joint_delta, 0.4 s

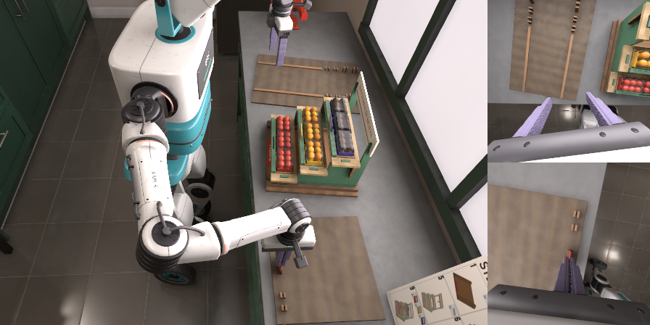R joints 91 71 -108 105 -94 73 -66, 418 -379 868, 1 0 -100, -98 -20 -1, 3. L joints 91 82 -77 127 99 -102 66, 330 350 1029, 0 0 -100, 34 -94 0, 86. Torso joints 395. Base. Camera 331 -782 1816, -5 61 -79, 99 13 4

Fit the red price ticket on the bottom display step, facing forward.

R527506522523516545512501 B500500500
